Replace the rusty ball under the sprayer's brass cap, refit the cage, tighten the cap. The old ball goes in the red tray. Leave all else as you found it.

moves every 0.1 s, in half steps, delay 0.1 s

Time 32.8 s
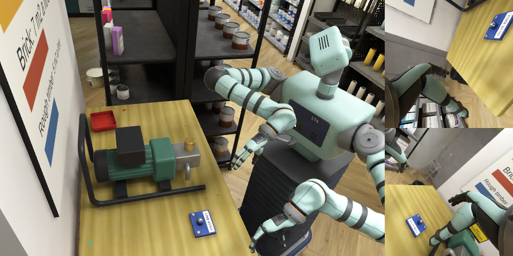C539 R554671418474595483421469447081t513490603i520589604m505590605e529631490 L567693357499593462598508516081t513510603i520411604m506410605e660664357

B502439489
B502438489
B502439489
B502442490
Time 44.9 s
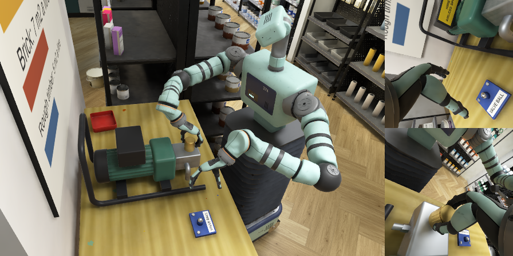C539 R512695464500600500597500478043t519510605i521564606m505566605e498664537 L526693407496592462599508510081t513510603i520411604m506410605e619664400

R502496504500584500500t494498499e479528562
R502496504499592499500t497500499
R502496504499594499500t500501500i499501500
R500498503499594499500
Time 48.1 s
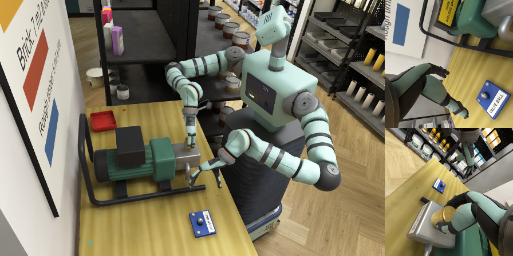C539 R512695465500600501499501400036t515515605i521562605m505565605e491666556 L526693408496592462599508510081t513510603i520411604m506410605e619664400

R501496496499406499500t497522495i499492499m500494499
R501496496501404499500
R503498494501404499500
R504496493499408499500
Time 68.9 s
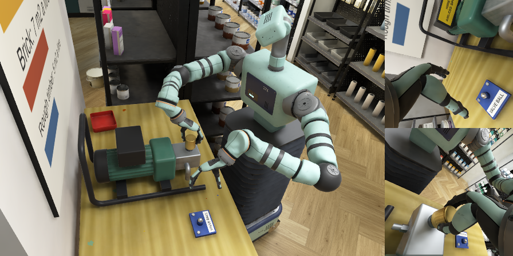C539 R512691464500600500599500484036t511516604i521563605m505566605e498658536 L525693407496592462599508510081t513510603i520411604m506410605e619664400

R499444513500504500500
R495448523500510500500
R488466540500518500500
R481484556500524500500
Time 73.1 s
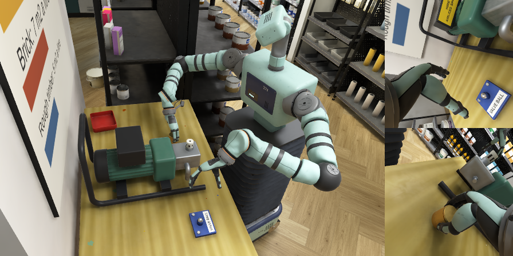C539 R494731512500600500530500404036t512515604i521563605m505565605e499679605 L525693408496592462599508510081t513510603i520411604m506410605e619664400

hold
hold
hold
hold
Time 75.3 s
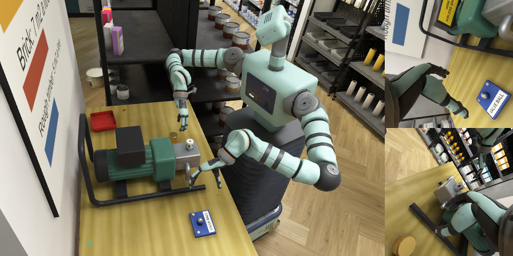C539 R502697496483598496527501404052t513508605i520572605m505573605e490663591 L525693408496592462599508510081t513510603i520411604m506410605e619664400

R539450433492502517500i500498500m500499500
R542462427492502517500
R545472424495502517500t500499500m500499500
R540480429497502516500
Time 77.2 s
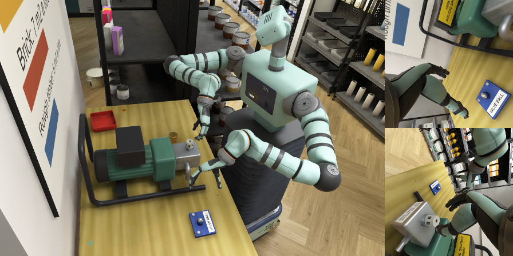C539 R517683466459591490522500402047t513510605i520569605m505569605e490655554 L526693408496592462599508510081t513510603i520411604m506410605e619664400

R493514502t500504500
R490522502t500502500i500498500m500498500
R487528502t500503500
R486528501t500507499i500496500m500496499
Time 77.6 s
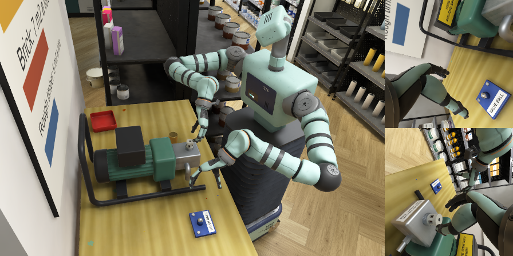C539 R515687466459591491522500402042t513512605i520567605m505567605e490658555 L526693407496592462599508510081t513510603i520411604m506410605e619664400

R489524501t500501500i500499500m500499500
R492520500t500505500i500497500m500497500
R494512500t500498500i501500500m500500501
R497506503t500498500
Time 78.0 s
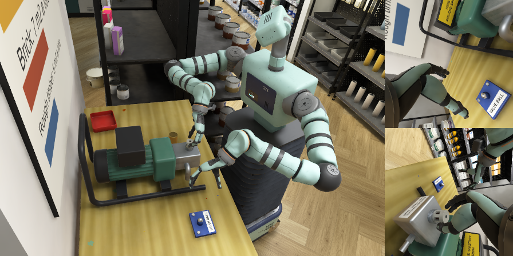C539 R512693465459591491522500402036t513516604i520565605m505565605e490662556 L525693408496592462599508510081t513510603i520411604m506410605e619664400

Rm500501500
R500498503
Rt500503500i499497500m500497500
Rt500505500i499495500m500495500
Ri500495500m500495500
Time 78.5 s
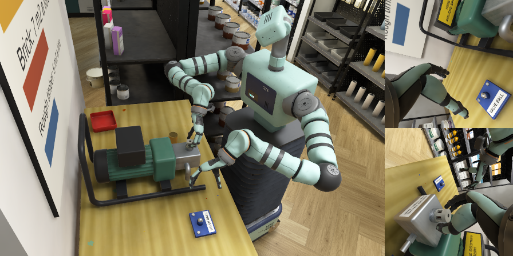C539 R512694465459591490522500402037t513515604i520564605m505564605e490663556 L526693408496592462599508510081t513510603i520411604m506410605e619664400

Rt500504500i500495500m500495500
Rt500504500i500495500m500495500
Rt500504500i500495500m500495500
Rt500499500i500499500m500499500
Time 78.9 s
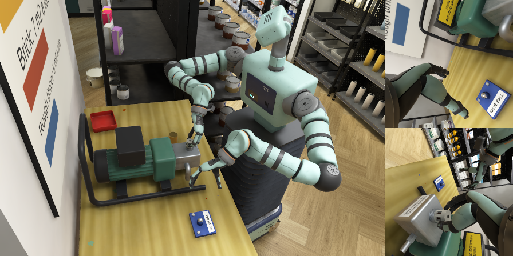C539 R512694465459591490522500402026t513520604i520558605m505558606e490663556 L526693407496592462599508510081t513510603i520411604m506410605e619664400

Rt500504499i500498499m500498499
Rt501509498i499497499m500497498
Rt501512497i499495499m500495498
hold
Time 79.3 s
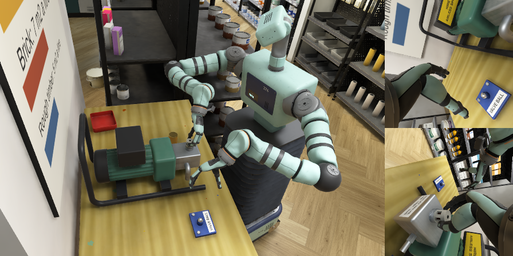C539 R512694465459591490522500402025t513520604i520557605m505557605e490663556 L526693407496592462599508510081t513510603i520411604m506410605e619664400

Ri499494499
Rm500494499
Rm500494498
hold
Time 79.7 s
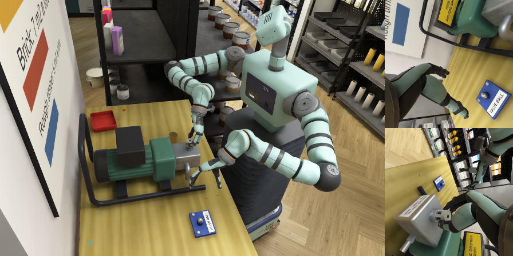C539 R512694465459591490522500402023t513522604i520557605m505557605e490663556 L526693408496592462599508510081t513510603i520411604m506410605e619664400

hold
R500490503
R500482503
R500470503
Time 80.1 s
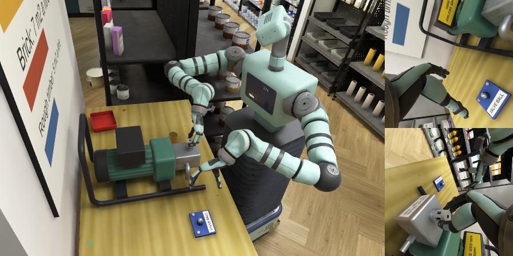C539 R512694465459591490522500402023t513521604i520557606m505556605e490663556 L526693407496592462599508510081t513510603i520411604m506410605e619664400

R500460506
R489460515500504500500
R476468527500508500500
R457484542500510500500
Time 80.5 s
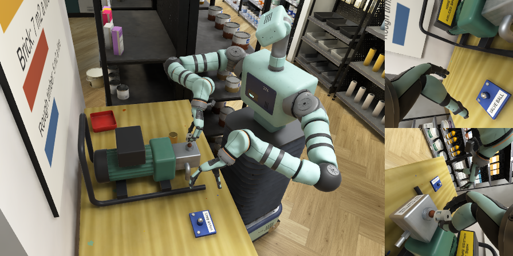C539 R511686466459591491521500402023t513521604i520557605m505556605e489658557 L526693407496592462599508510081t513510603i520411604m506410605e619664400

R440500557500514500500
R432512566500518500500
R431524567500520500500
R435538563501520501500
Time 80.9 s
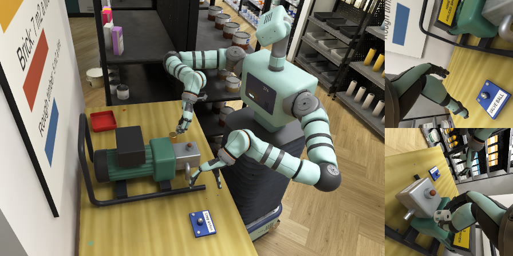C539 R498686478459591495510499401023t513521604i520557605m505556605e487657571 L525693408496592462599508510081t513510603i520411604m506410605e619664400

R439552558501520501500
R447566552500520500500
R451576548500520500500
R453580546501520501500
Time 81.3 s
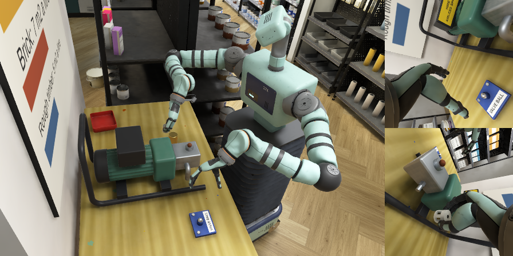C539 R485698490458591502495500400023t513521604i520557605m505556605e489663585 L525693408496592462599508510081t513510603i520411604m506410605e619664400

R454580545501520501500
R458576540499518501500
R465572536499514501500
R478562524500510500500
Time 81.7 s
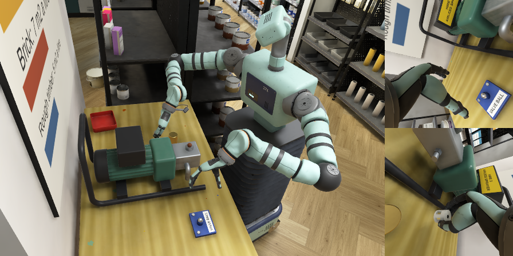C539 R474716500459591508480500402023t513521604i520557605m505556605e492672593 L525693408496592462599508510081t513510603i520411604m506410605e619664400

R489550515500506500500
R496534507
R499518501
R503506500
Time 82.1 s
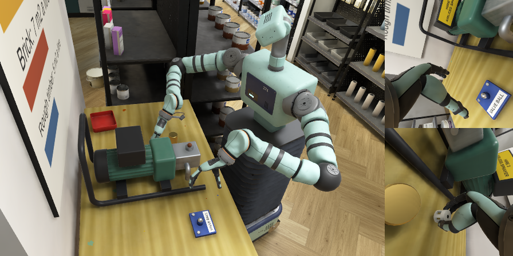C539 R470728504459591510475500403023t513521604i520557605m505556605e495678595 L525693408496592462599508510081t513510603i520411604m506410605e619664400

hold
hold
hold
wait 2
R501496499
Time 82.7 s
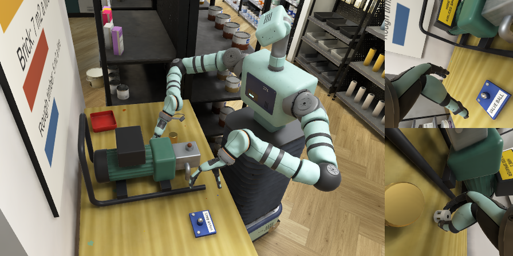C539 R470729504459591510476500403023t513521604i520557605m505556605e495678595 L525693408496592462599508510081t513510603i520411604m506410605e619664400

hold
hold
hold
R501498501t499510498m500496499
R501502501500502497500
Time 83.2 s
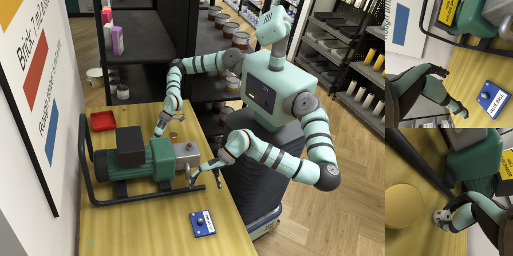C539 R470729503459591510476500403023t513521604i520557605m505556605e495678595 L525693408496592462599508510081t513510603i520411604m506410605e619664400

R501506501503500494500
R501508501501500493500
R501506501500500494500
R501504501501500496500t501508499i500496499m500496499
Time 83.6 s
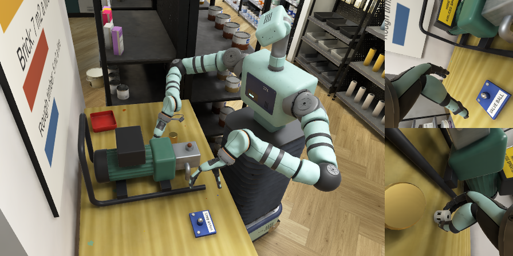C539 R470731503463592511475501403023t511521604i520556605m505557605e495679594 L525693408496592462599508510081t513510603i520411604m506410605e619664400

Rt501503500i500499500m500499500
Rt500499500i500501500m500501500
Ri500502500m500501500
Rt500498500i500502500m500502500
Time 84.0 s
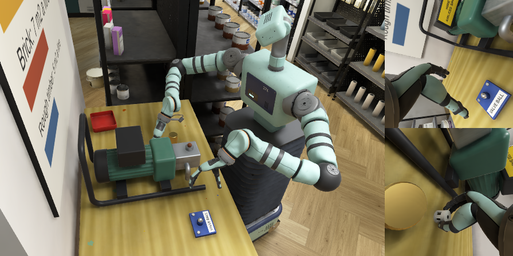C539 R470732503465593511475502403026t511519605i520557606m505558606e494679594 L525693408496592462599508510081t513510603i520411604m506410605e619664400

Rt500498500i500503500m500503500
Rt500495500i500506500m500506500
Rt501494500i500508500m500507500
Rt501495500i500506500
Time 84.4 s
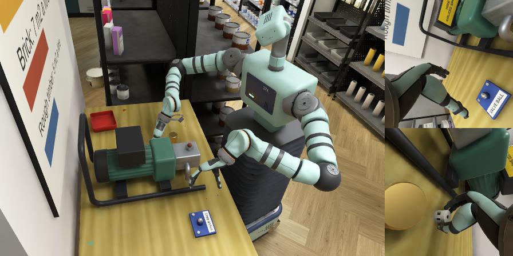C539 R470732503465593511475502403034t511516605i520562606m505563606e494679594 L525693408496592462599508510081t513510603i520411604m506410605e619664400

hold
hold
L501500501
R501496501 L501504499501502499500t500498501i500502501m500503500
R504490501 L503510497t500496501i500504501m500502500
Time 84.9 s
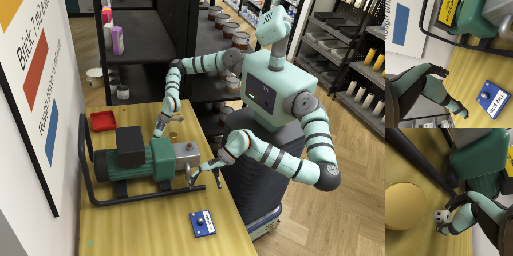C539 R470732503465593511475502403042t512513605i520567606m505566606e494679594 L525693408496592462599508510081t513510603i520411604m506410605e619664400

R507482498 L501514496503502500500t500498501i500504501m500502500
R511470497 L500518494506504500500i500501500
R518456495499498499500 L501522493506506497500t500495501i500502500m500503500
R524442489500496497500 L501524493504506498500t500498500m500502500
